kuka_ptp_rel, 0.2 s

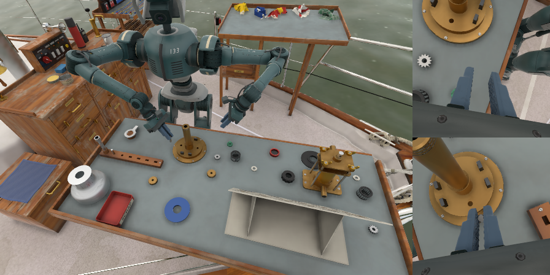R joints 107 14 -117 106 -88 31 13, 407 96 991, 11 54 -83, 98 -20 0, 8. L joints 101 106 -106 126 -65 72 -65, 290 330 1012, 9 -55 -83, -99 -17 1, 23. Torso joints 441. Base. Camera 998 475 1724, -63 -21 -75, -26 96 -5

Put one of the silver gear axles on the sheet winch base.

R: PTP_REL {A1 -3.56, A2 -3.56, A3 2.16, A4 -3.56, A5 3.48, A6 1.18, A7 -9.67}
R: GRIP(0.1)
L: PTP_REL {A1 -0.01, A2 0.06, A3 0.02, A4 0.07, A5 -0.03, A6 -0.01, A7 0.02}
